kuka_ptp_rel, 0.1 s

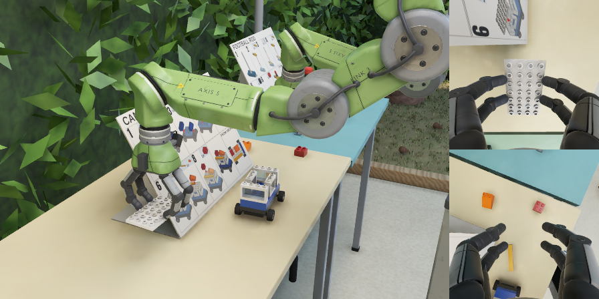R joints -2 -31 50 85 126 114 -70, 428 -257 141, 17 -28 -95, -85 -53 0, 60, tips 18 -38 147, 18 38 146, -18 38 147, -18 -38 147. L joints 14 -26 64 57 38 -117 31, 437 292 116, 0 2 -100, -99 -11 0, 52, tips 18 34 136, 18 -34 136, -18 -34 137, -18 34 137. Torso joints 831. Base. Camera -162 934 629, 51 -76 -40, -83 -56 0

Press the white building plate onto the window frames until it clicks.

R: GRIP(59.9)
L: PTP_REL {A1 -3.38, A2 -3.27, A3 1.70, A4 1.67, A5 -0.02, A6 -0.02, A7 4.05}
L: GRIP(36.7)
